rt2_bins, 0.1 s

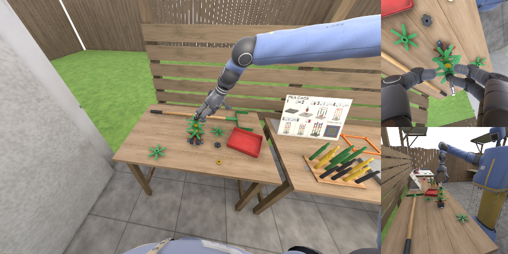R 700 -76 242, 14 30 -94, -70 71 12, 33, tips 0 -28 159, 15 27 161, -15 27 160. Base. Head 1 43. Camera 139 -4 689, 73 2 -68, 2 -100 0

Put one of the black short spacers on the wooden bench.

0 130 138 128 128 129 125 199 128 128 128 128 128 128 128 128 128 128 128 128 128 128
